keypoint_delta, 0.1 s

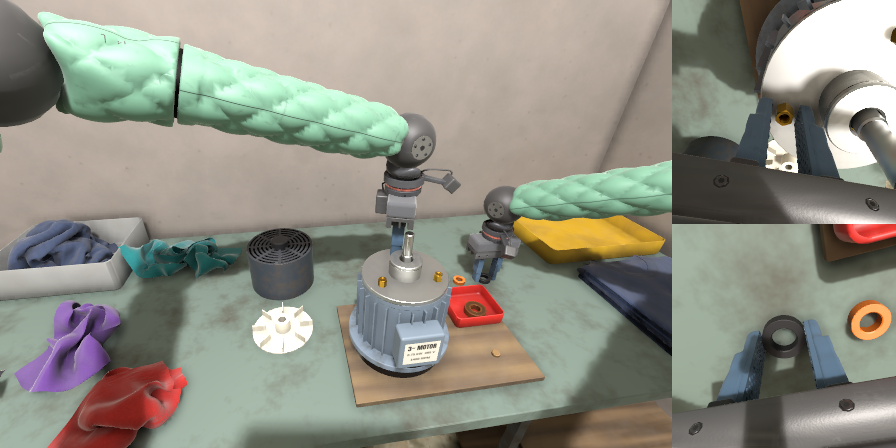R 389 553 677, 0 100 0, -99 0 -13, 35. L 117 361 530, 0 100 0, -19 0 -98, 21. Camera 568, 0 50 86, 100 0 0

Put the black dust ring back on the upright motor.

R500500499466500497534501506 L500500499504500522496499481
